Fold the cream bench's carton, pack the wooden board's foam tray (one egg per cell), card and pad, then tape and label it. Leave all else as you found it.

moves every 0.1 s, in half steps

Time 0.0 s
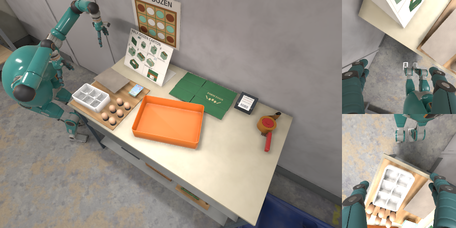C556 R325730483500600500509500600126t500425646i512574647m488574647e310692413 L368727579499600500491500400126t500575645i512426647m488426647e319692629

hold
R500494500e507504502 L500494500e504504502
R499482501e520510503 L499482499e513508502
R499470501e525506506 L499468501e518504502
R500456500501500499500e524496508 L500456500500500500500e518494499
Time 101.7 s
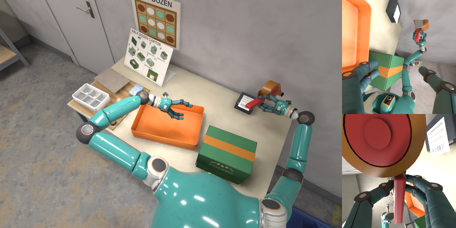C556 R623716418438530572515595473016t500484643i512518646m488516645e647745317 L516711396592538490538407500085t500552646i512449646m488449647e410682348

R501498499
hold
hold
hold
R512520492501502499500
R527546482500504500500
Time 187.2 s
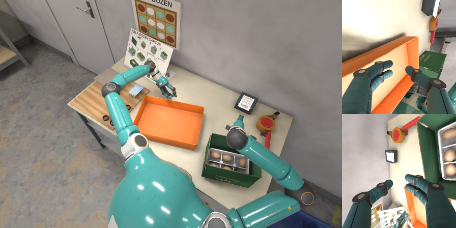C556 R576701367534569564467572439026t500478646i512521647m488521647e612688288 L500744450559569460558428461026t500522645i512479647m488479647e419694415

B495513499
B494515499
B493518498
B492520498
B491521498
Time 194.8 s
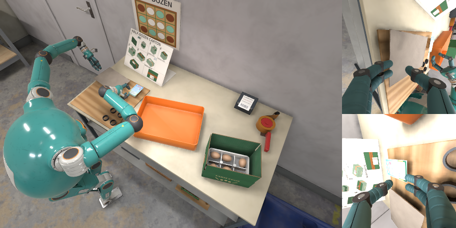C556 R423761475539570560461572442026t500478646i512521647m488521647e449721383 L358761537555569454554428456026t500522645i512479647m488479647e296706497

R507518502 L503518500
R513536502 L504534499
R513542502 L504538499
R511536503t500501500m500499500 L506532497500502500500t500497500i500503500m500503500
R511526509t500504499i500497499m500497499 L510526493t500497499m500503499
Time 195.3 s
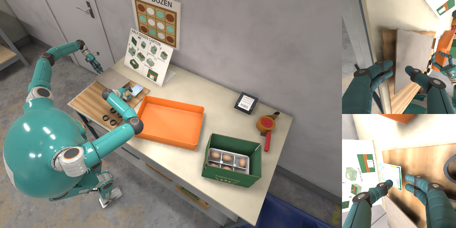C556 R426770475539570560461572442025t500479646i512521647m488521647e449725381 L359769536555569454553428456024t500521645i512480647m488480647e298709497

R512518513t500502500i500497500m500497500 L514518489t500497500m500502500
R514512517t500504499i500497499m500497499 L516512485t500497499i500502499m500503499
R514508517t500499500i500501500m500501500 L516506485t500500501i500501500m500501500
R507502510t500500501i500500501m500499500 L510502490t500498499i500503499m500502499
Rt500499501i500500501m500500501 Lt500501501i500500501m500499501
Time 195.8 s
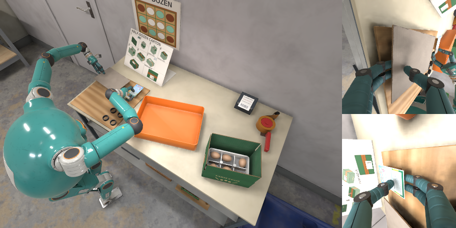C556 R429772479539570560461572442021t500481646i512519647m488518646e448726382 L363772533555570454553428456018t500518645i512483646m488483646e297710497

Ri500499500
R500500500t500505500i500495500m500496500 Lt500497501i500503501m500502501
Rt500506500i500494500m500494500 Lt500495500i500505500m500505500
Rt500506500m500494500 Lt500494500i500506500m500506500
Rt500506500i500494500m500494500 Lt500494500i500506500m500506500
Rt500506500i500494500m500494500 Lt500495500i500506500m500505500
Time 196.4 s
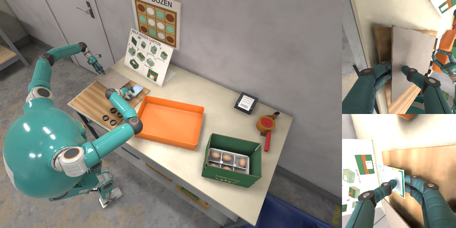C556 R429772479539570560461572442008t500488646i512512647m488512647e448726382 L363772533555569454553428456008t500513646i512488647m488487647e297710497

Rt500506500i500494500m500494500 Lt500499500i500506500m500506500
Rt500501499i500494499m500494499 Lt500497499i500503499m500502499
Rt500505497i500497498m500496498 Lt500492497i500505498m500504498
Rt500510495i500495497m500495497 Lt500487494i500507496m500506496
Rt500514494i500494497m500494497 Lt500487494i500508496m500508497
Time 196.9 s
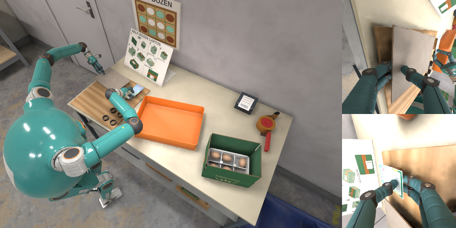C556 R429772479539569560462572442001t500489646i512507646m488508647e448726382 L363772533555569454553428456005t500512646i512490647m488490647e297710497

R500498500m500494497 L501498501i500509496m500508497
R500488500t500511495m500493497 L503484500
R500476500 L504466499
R500466500i500494497 L504450496
R501460501 L506440494
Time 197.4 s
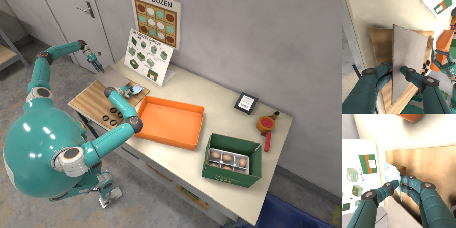C556 R429767479539570560461572442000t500492645i512506646m488506646e448723382 L363765533555569454553428456002t500511645i512492646m488492646e296706497

R501454501 L509428495
R500450500 L510420493
R500448500e501486501 L510414493e494462494
R500448500e503472503 L509414492t500489495i500505498m500503499
R500450500 L509416492
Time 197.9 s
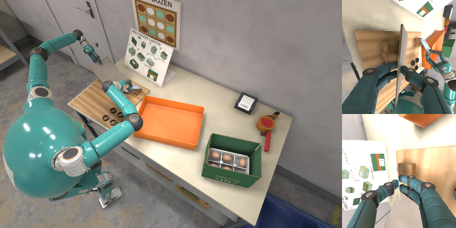C556 R429754479539570560461572442000t500492645i512506645m488506645e449717383 L366743531555570454554428455000t500510645i512494645m488494645e294697495

R501452501 L510418493
R501472501 L509430495
L506446494
L503472497t500489495i500503499
R500498500
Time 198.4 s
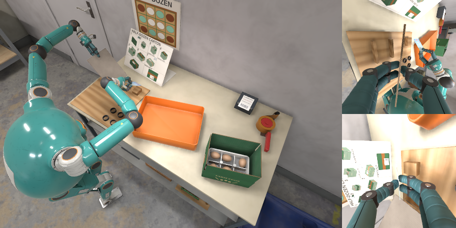C556 R429747479539570560461572442000t500492645i512506645m488506645e450712383 L367727529555570454554428455000t500510645i512494645m488493645e294693495

L500500500
R500500500t500511495i500496499m500495498
hold
hold
R486492474504512516500 L483486497501492504500
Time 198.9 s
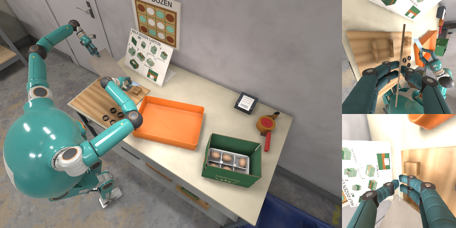C556 R429747479539570560461572442000t500493645i512506646m488506645e450712383 L367727529555570454553428455000t500510645i512494645m488493645e294693495

R476484448508524534500 L463470491501484510500
R472480438507530540500 L454456480500480511500
R472482438506532538500 L456452468498480510500
R470484440503532535500 L463448452500482506500
R469484441501534535500 L470446437501488504500
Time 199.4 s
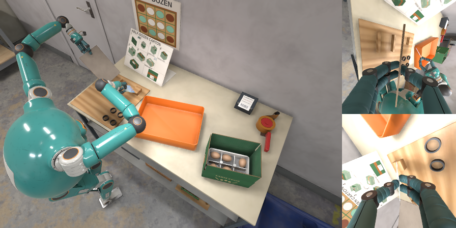C556 R421743463530577556426556462000t500493645i512507646m488506645e453717378 L357716522556574463566433466000t500509645i512494645m488493645e279684486

R470482440501538535500e502504496 L478444424501492501500
R470482440501538533500e506482494 L485446420502494496500
R473482440499540528500e510462493 L491448418500496492500e448480445
R477482441498542527500e510454493 L498454416497496489500e453488448
R482482446498542527500e510448490 L503458417497496489500e460490452
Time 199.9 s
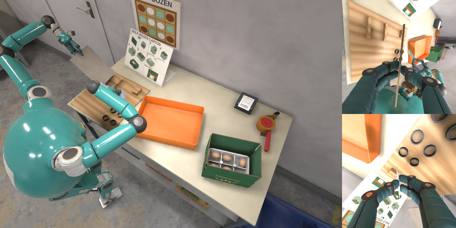C556 R413738447526585547405531495000t500493645i512507646m488506645e455711377 L353701500561572468566431469000t500509645i512494645m488493645e264677471

R489480447498544524500e510444488 L511462415496498490500t500489494i500503500
R494480448498546521500e509440486 L518466417495500489500
R497478450500546520500e509436480 L522468418495502489500
R501476452501546518500e509436475 L520474428496504493500
R505476453502548517500e505428470 L516480444497504494500
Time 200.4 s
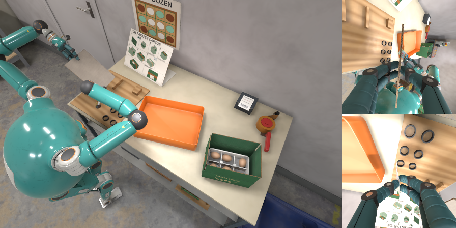C556 R411732432527589537408512537000t500493645i512507646m488506645e458694372 L358692478567566465559425471000t500509645i512494646m488493645e258676462

R510478455501548516500e505434468 L508490470
R511476459501548516500e502432465
R512478461502548514500e500436462 L500500500
R515476461504548513500
R517476462504548513500
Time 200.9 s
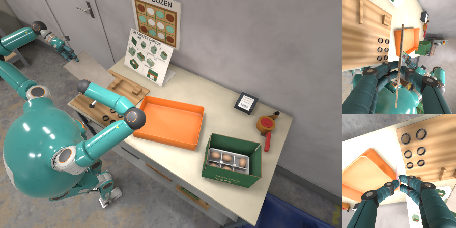C556 R415725420529592527433499575000t500493645i512507646m488506645e459678362 L359690474568564464558424472000t500509645i512494646m488493645e257675461

R516480465502548514500
R515478469502548514500
R516480471502546514500
R516482474504546513500 L500500500
R518482478504548516500
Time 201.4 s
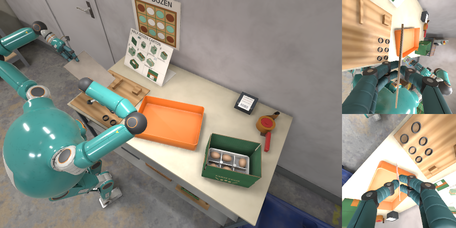C556 R419719411527595518473489596000t500493645i512507646m488506645e461675355 L359691474568564464558424472000t500509645i512494646m488493645e257675461

R522484482502548517500
R522486485502546517500e505490468
R520486486502546517500
R522486488502548517500i500494498m500496499
R523486489501546516500
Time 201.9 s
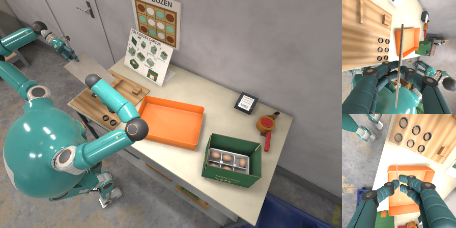C556 R424715407517598511520486597000t500493645i512506646m488506646e463673346 L359691474568565464558424471000t500509645i512494646m488493645e257676461

R523488492500546517500
R524490494500546520500
R526490495500546520500
R524490496498544518500
R526490498498544518500
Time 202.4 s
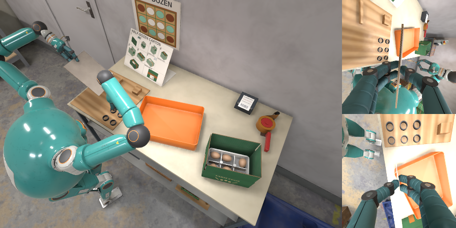C556 R430712405503600506562494578000t500493645i512506646m488507646e465674339 L359691474568565464558424472000t500509645i512494646m488493645e257676461

R527490499498546518500
R528490501498546521500
R528492501498544521500
R528492501495544521500e503502477
R530492502494544520500e502500482
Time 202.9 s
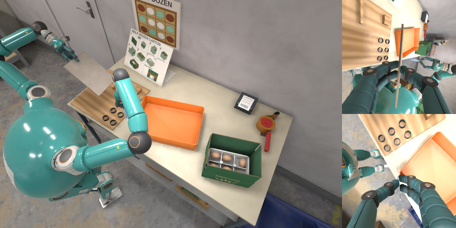C556 R438710404486599506589510545000t500493645i512506646m488507646e466676334 L359691474568565464558424472000t500509645i512494646m488493645e257676461

R531492504494544520500e502502484
R531492504495546521500
R530490502494544522500
R530492502492544521500
R531494504492544521500
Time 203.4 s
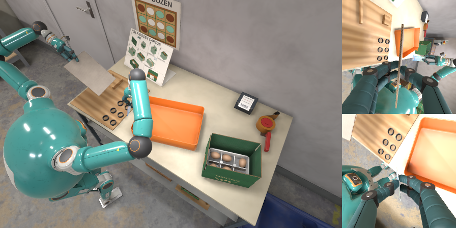C556 R445707405469595510595531504000t500493645i512506646m488507646e467677330 L359691474568565464558424472000t500509645i512494646m488493645e257676461

R532492502491542522500
R532492502490542524500
R532492502490542524500
R530492502490540521500 Lt500488494m500502500
R517494500495524513500
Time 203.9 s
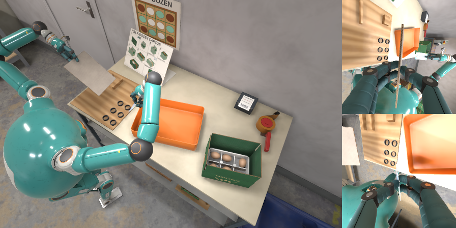C556 R453705406455588516582548467000t500493645i512506646m488507646e468679328 L359691474568565464558424472000t500509645i512494646m488493645e257676461

R504498502498508504500
hold
hold
hold
hold
hold
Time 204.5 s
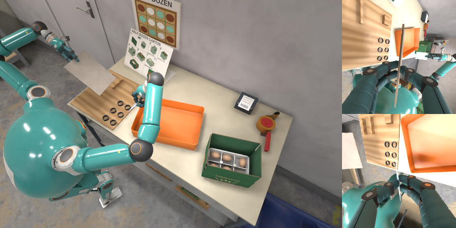C556 R454704406453586518577550461000t500493645i512506646m488507646e468680327 L359691474568565464558424472000t500509645i512493646m488492646e257676461

R497500500
hold
hold
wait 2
Ri500495499m500494498 B501498500
B501495501
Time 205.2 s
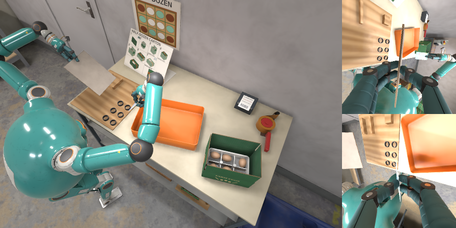C556 R454704406453587518577550461000t500493645i512506646m488506646e468680327 L359691474568564464558424472000t500509645i512493646m488492646e257676461

B502493502
Rt500512494m500495498 B502491502
B503489502
B503487502
B504485503
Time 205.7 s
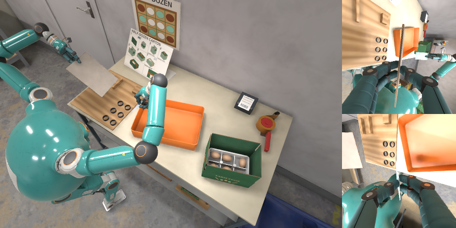C556 R459704403453587517578550461000t500493645i512506646m488506646e473680325 L363691470568564465558424472000t500509645i512493646m488492646e261676457

B504483503
B505481504
B506479504
B506477505
B506475505
